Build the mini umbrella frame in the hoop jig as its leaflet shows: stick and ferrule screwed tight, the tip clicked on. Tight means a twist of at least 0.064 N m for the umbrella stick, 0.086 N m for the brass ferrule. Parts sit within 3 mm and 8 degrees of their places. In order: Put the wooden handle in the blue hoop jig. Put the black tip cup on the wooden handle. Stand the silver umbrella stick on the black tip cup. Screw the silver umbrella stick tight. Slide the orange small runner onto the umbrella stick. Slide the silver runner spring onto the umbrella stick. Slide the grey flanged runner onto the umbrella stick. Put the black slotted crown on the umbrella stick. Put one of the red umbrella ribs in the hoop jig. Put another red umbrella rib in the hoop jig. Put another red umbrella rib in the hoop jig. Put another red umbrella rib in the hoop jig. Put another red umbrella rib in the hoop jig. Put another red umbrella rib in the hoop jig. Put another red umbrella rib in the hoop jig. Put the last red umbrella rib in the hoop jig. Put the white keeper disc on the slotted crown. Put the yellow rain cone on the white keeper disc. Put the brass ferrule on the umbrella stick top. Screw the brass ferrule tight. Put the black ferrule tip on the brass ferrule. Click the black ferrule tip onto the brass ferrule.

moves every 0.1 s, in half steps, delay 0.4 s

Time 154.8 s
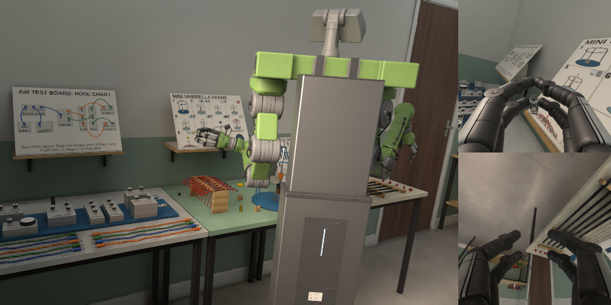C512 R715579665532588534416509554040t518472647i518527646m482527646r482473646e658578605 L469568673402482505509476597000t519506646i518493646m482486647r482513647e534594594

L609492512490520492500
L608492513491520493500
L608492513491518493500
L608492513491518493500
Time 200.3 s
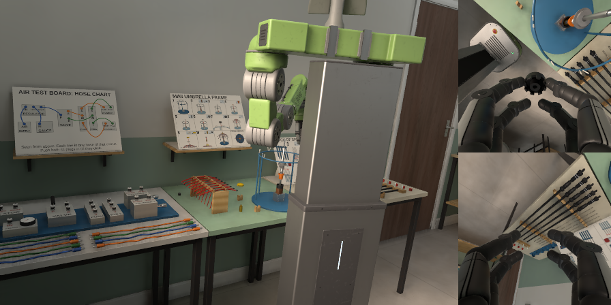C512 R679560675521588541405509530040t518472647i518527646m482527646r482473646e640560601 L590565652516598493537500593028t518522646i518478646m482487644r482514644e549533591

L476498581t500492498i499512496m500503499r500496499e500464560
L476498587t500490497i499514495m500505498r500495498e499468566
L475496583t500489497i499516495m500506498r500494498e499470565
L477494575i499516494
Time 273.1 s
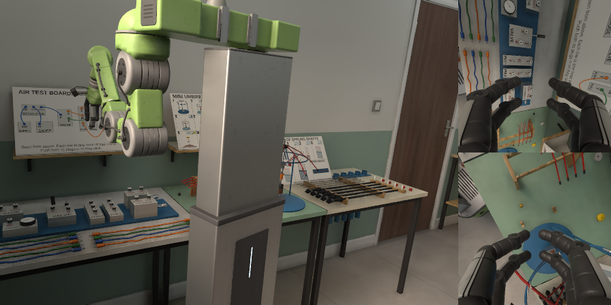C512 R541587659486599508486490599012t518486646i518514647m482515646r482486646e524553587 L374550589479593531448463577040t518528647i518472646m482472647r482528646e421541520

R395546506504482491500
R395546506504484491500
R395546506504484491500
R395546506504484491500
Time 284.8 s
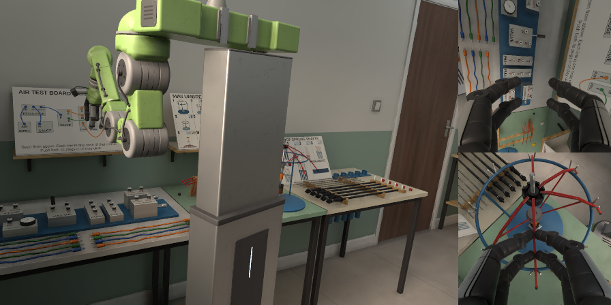C512 R556584694546588487472500404000t518493646i518507646m482508646r482493646e520533625 L374550588479593531448463577040t518528647i518472646m482472647r482528646e421541520

Rt500501500i500499500m500499500r500501500
Rt500499500i500501500m500501500r500499500
Rt500499500i500502500m500502500r500499500
Rt500498499i500502499m500502499r500498499
Rt500498500i500502500m500502500r500498500
Rt500498500i500502500m500502500r500498500
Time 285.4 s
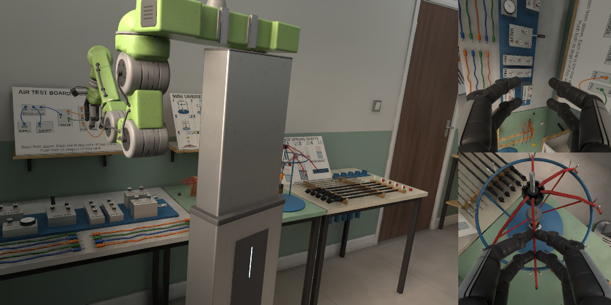C512 R556584694546588487472500404000t518492647i518508647m482508646r482492646e520533625 L374550588479593531448463577040t518528647i518472646m482472647r482528646e421541520

Ri500502500m500501500r500498500
Rt500499500m500501500
Rt500499500
R499494498m500501501
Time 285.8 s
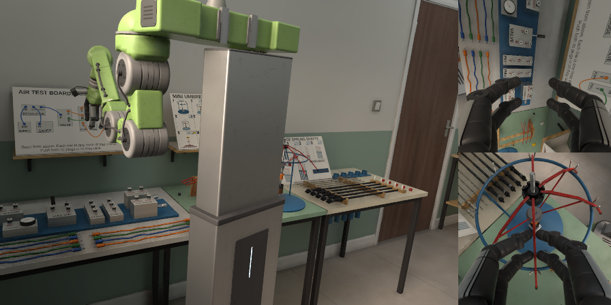C512 R556584694546588487472500404005t518490646i518510646m482510646r482490646e520533625 L374550588479593531448463577040t518528647i518472646m482472647r482528646e421541520

R497488497
R488478497
R478468496499496502500
R462470488501488504500t500498500i500502500m500502500r500497501
R442488475501480511500
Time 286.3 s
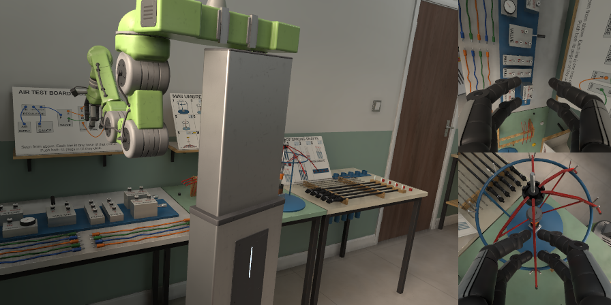C512 R556583694546588487472500404008t518488647i518512646m482512646r482488646e520533625 L374550588479593531448463577040t518528647i518472646m482472647r482528646e421541520

R425510462500472515500
R414526457500468516500r500499500
R408540456500468516500
R408544457500470515500
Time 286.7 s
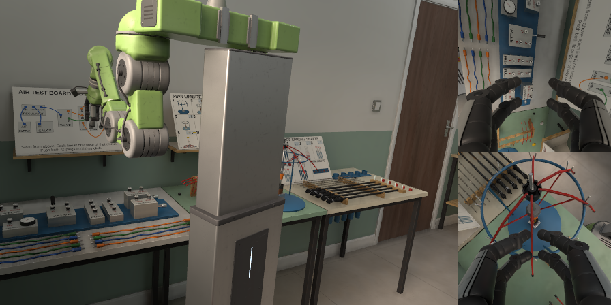C512 R550578693544589490478500402010t518487647i518513646m482513647r482487646e518532623 L374550589479593531448463577040t518528647i518472646m482472647r482528646e421541520

R408546457500470515500
R407546459500468516500
R409546460499466520500
R409546462501464521500
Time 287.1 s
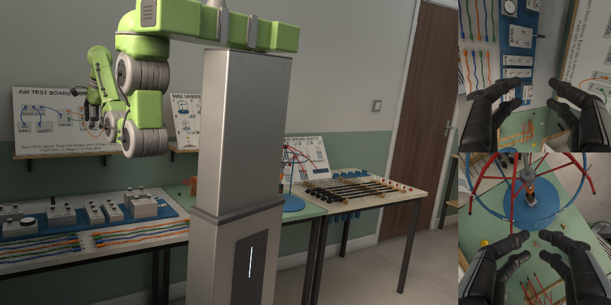C512 R532585685535594500500500400012t518486647i518514646m482514647r482486647e512540611 L374550588479593531448463577040t518528647i518472646m482472647r482528646e421541520

R407548468501466519500
R408552474500472516500
R408556482501480513500
R406556488501486511500
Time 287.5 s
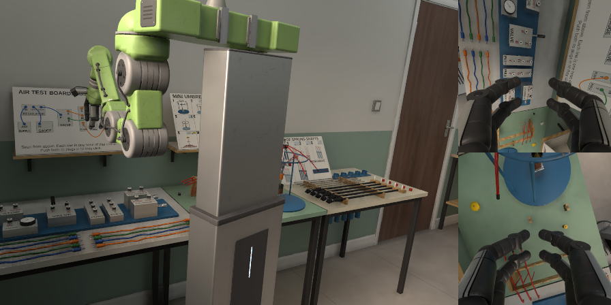C512 R512595677523597508524502403012t518486647i518514646m482514647r482486647e508549599 L374550588479593531448463577040t518528647i518472646m482472647r482528646e421541520

R408556489500488508500
R410552489500488508500
R422546490502490507500
R444532494502492507500
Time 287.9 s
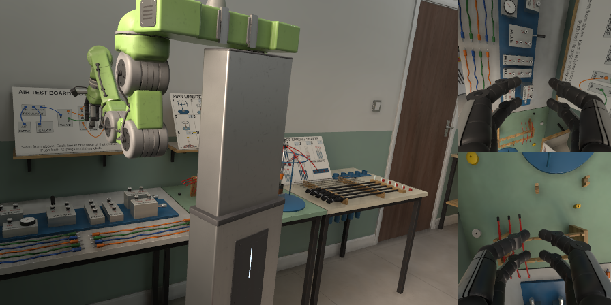C512 R494604673512599511540505409012t518486647i518514646m482515647r482486647e505556592 L374550588479593531448463577040t518528647i518472646m482472647r482528646e421541520

R468518496
R486506496
hold
hold
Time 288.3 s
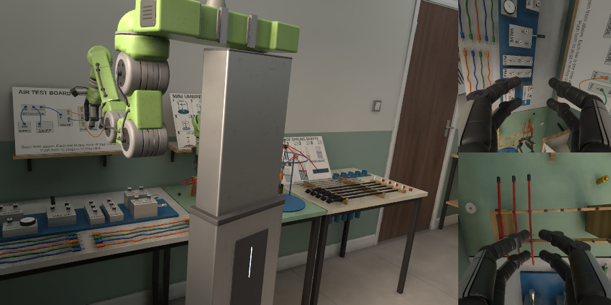C512 R474617671506599512548507413012t518486647i518514646m482515647r482486647e499560592 L374550588479593531448463577040t518528647i518472646m482472647r482528646e421541520

hold
hold
hold
R502498501
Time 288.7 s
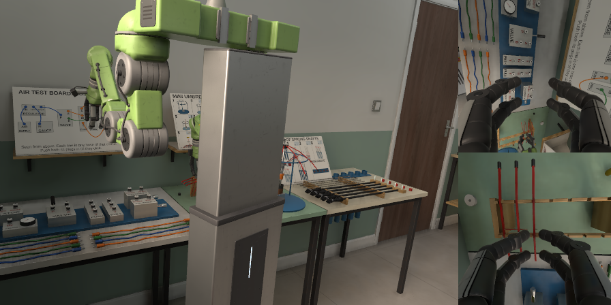C512 R471618671504599512549508413012t518486647i518514646m482515647r482486647e498561592 L374550588479593531448463577040t518528647i518472646m482472647r482528646e421541520

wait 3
R501508498
R502520499500498500500
R502528501
R501532502
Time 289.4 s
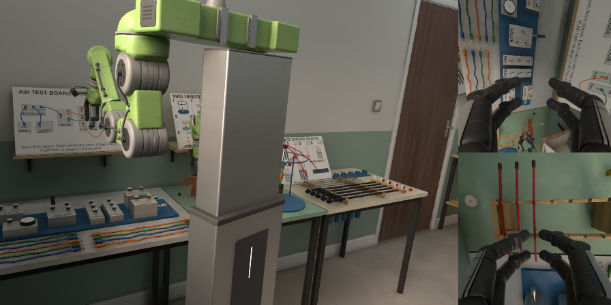C512 R471619671504599512549508413012t518486647i518514646m482515647r482486647e498561592 L374550588479593531448463577040t518528647i518472646m482472647r482528646e421541520

R501526502
R502518499
R501506498501500502500
hold
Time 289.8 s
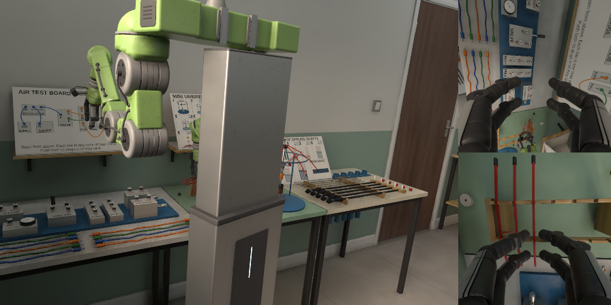C512 R472623672504599512550508414012t518486647i518514646m482515647r482486647e498562592 L374550588479593531448463577040t518528647i518472646m482472647r482528646e421541520

hold
Rt500503500i500498500m500497500r500503500
Rt500505500i500495500m500495500r500505500
Rt500505500m500495500r500505500
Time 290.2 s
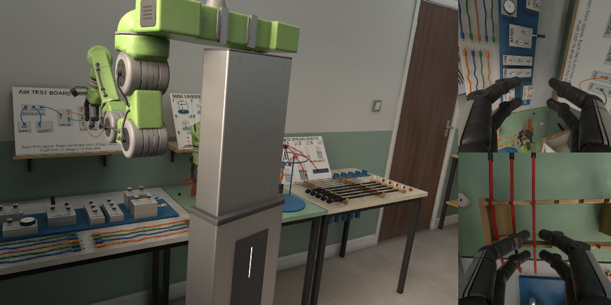C512 R472627672504599512550509414012t518486647i518514646m482515647r482486647e499563593 L374550588479593531448463577040t518528647i518472646m482472647r482528646e421541520

Rt500505500i500495500m500494500r500505500
Rt500505500i500495500m500494500r500505500
Rt500501500i500499500m500494500r500505500
Rt500504498i500493497m500493497r500507497
Rt500509495i500486493m500486492r500514493
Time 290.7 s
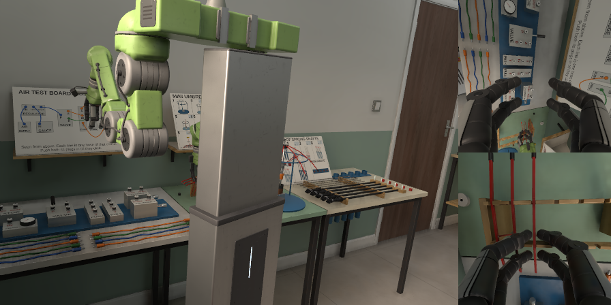C512 R472627672504599512550509414005t518490647i518511647m482511647r482489647e499564592 L374550588479593531448463577040t518528647i518472646m482472647r482528646e421541520

Rt500514492i500480489m500480488r500520488
Rt500513493i500481490r500519489
hold
hold
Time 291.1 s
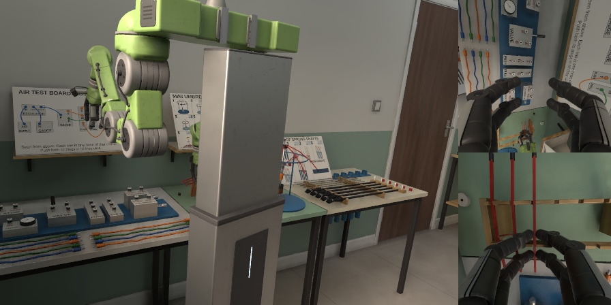C512 R472627672503599512550509414001t518492647i518509647m482508648r482492648e499564592 L374550588479593531448463577040t518528647i518472646m482472647r482528646e421541520

R502494499r500518491
R504488499
R504482499
R504478499
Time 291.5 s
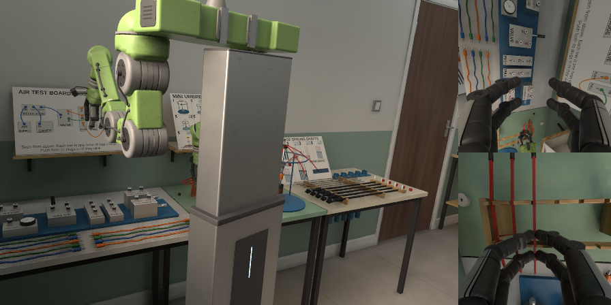C512 R472627672504599512550509414000t518493646i518508646m482507646r482493646e499564592 L374550588479593531448463577040t518528647i518472646m482472647r482528646e421541520

R507476496499500498500
R510474494497500497500
R516470488495502497500
R521462485493502496500
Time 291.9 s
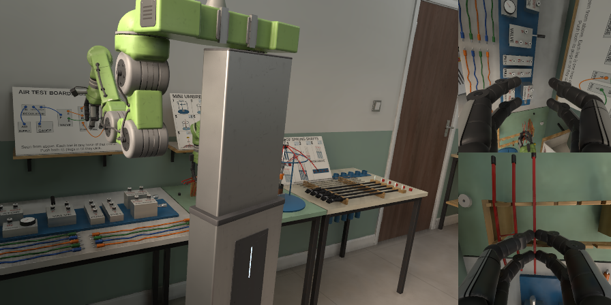C512 R472625672503599512550509414000t518493646i518508646m482507646r482493646e499563592 L374550588479593531448463577040t518528647i518472646m482472647r482528646e421541520

R523456481493500496500
R521452483493500496500
R518452488495502497500
R516456496497502497500
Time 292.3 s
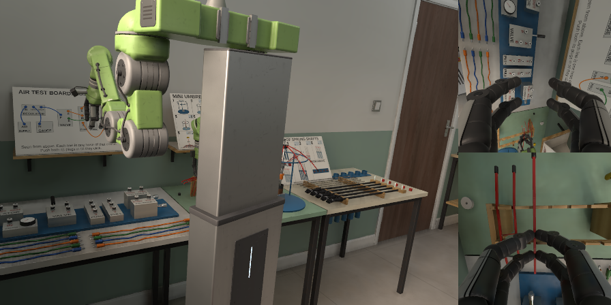C512 R474620671505599510549507413000t518493646i518508646m482507646r482493646e499561592 L374550588479593531448463577040t518528647i518472646m482472647r482528646e421541520

R513460499497502497500
R514458502499506498500
R522452502502518499500
R534450503504532499500
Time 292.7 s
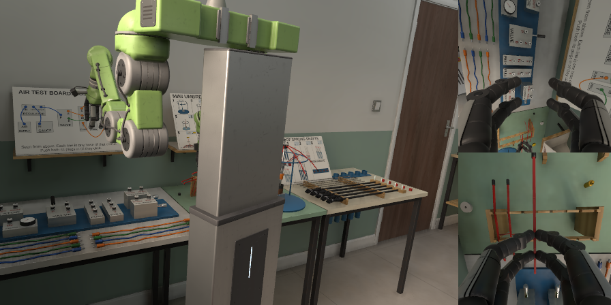C512 R478611668507600507549502413000t518493646i518508646m482507646r482493646e500558592 L374550588479593531448463577040t518528647i518472646m482472647r482528646e421541520

R541456502509546498500
R545462501511556497500
R545468501511560497500
R547470502509560498500
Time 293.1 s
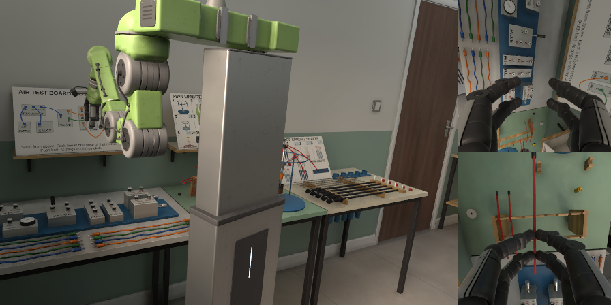C512 R482601669509599506543501410000t518493646i518508646m482507646r482493646e501554593 L374550588479593531448463577040t518528647i518472646m482472647r482528646e421541520

R545470501511560499500
R545468501513560497500
R547468502513558497500
R547468502515558500500
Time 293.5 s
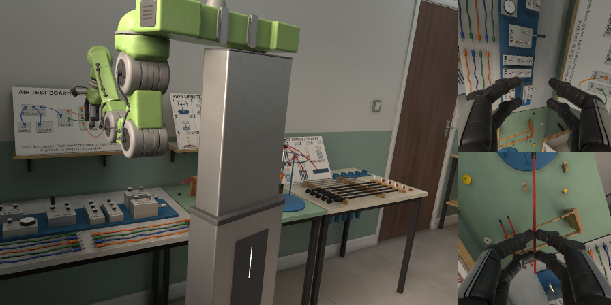C512 R492593670513599509507508401000t518493646i518508646m482507646r482493646e503553593 L374550588479593531448463577040t518528647i518472646m482472647r482528646e421541520

R545468501516558500500
R545470501516558500500
R545470501516558500500
R545468501516558502500e509486506
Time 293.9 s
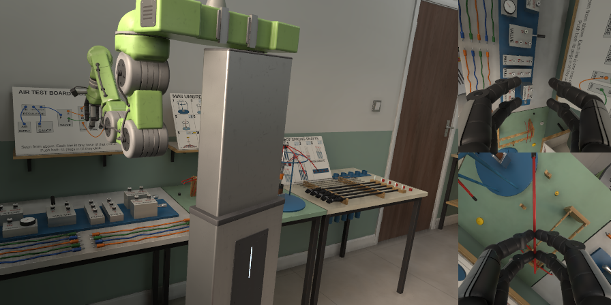C512 R501587671518598511464517408000t518493646i518508646m482507646r482493646e505552593 L374550588479593531448463577040t518528647i518472646m482472647r482528646e421541520

R545468501516558502500e510478501 Le500500500
R545468501518558501500e510482501 Le499502502
R548470500520556501500
R546468499520556503500
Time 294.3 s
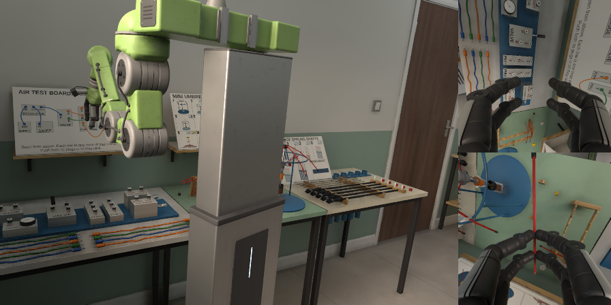C512 R511581672522596514429526434000t518493646i518508646m482507646r482493646e508552593 L374550588479593531448463577040t518528647i518472646m482472647r482528646e421541520

R545468501522556504500
R545468501522556504500
R545470501522556504500
R547468502522556504500
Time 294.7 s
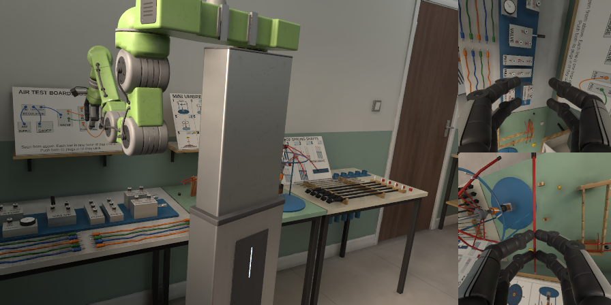C512 R521574672527595516409531473000t518493646i518508646m482507646r482493646e510549593 L374550588479593531448463577040t518528647i518472646m482472647r482528646e421541520

R545468501524556504500
R546468499526556505500
R546468499526554505500
R546468499526554505500
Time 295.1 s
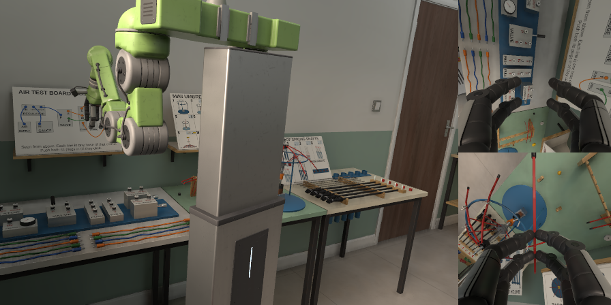C512 R531568673532593519406529517000t518493646i518508646m482507646r482493646e512549595 L374550588479593531448463577040t518528647i518472646m482472647r482528646e421541520

R545470501525552507500
R545476501525550507500
R539494502520542503500
R532518504514530502500
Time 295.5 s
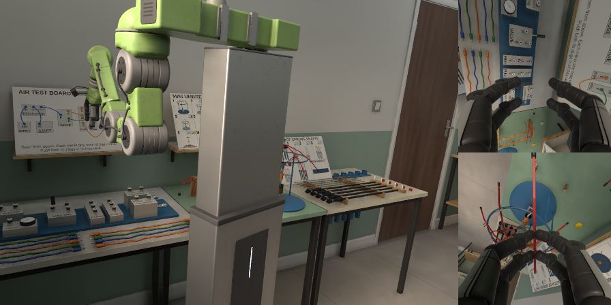C512 R541562674537591521420519557000t518493646i518508646m482507646r482493646e515550598 L374550588479593531448463577040t518528647i518472646m482472647r482528646e421541520

R523546506508514502500
R519566505504504501500
R517574505
R515570506
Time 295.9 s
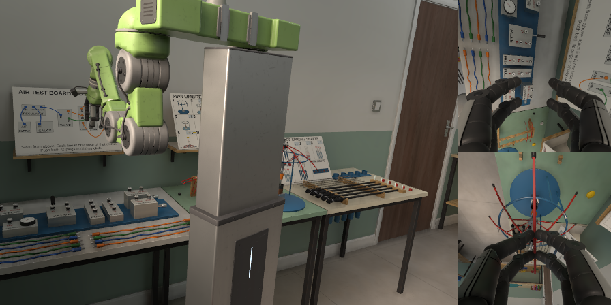C512 R550558675541588523445504584000t518493646i518508646m482507646r482493646e518551601 L374550588479593531448463577040t518528647i518472646m482472647r482528646e421541520

R514554504
R510534501
R504516499
hold
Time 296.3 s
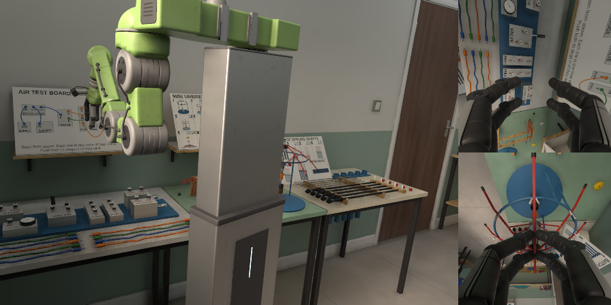C512 R555570677541588523451500587000t518493646i518508646m482507646r482493646e519560601 L374550588479593531448463577040t518528647i518472646m482472647r482528646e421541520

hold
hold
hold
R502504499500502500500
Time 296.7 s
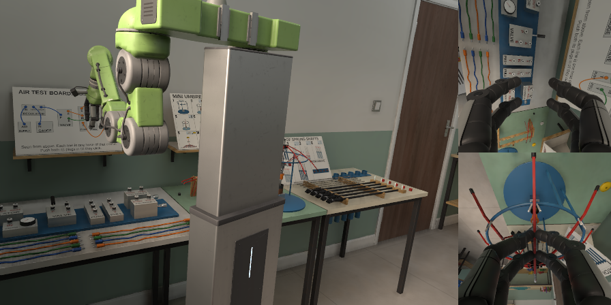C512 R557579678541588523451500587000t518493646i518508646m482507646r482493646e520565599 L374550588479593531448463577040t518528647i518472646m482472647r482528646e421541520

R504510501500504500500
R504510501
R502508499
hold
hold
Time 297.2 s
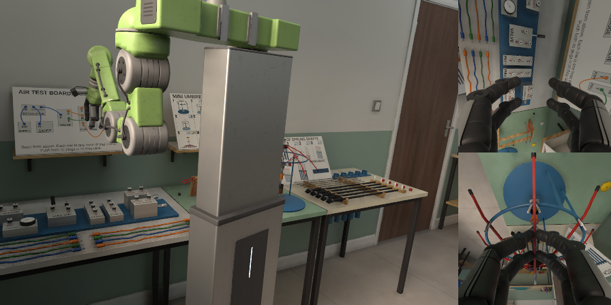C512 R557580678542588523451500587000t518493646i518508646m482507646r482493646e520565599 L374550588479593531448463577040t518528647i518472646m482472647r482528646e421541520

R499496498
hold
hold
hold
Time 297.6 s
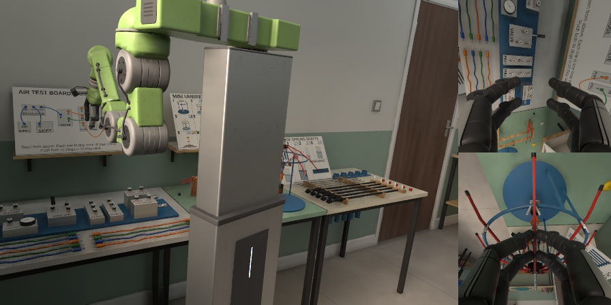C512 R558582679542588522453500588000t518493646i518508646m482507646r482493646e520565599 L374550588479593531448463577040t518528647i518472646m482472647r482528646e421541520

R502500499
R504502499
R504502499
R504502499
R502504499
R499506498
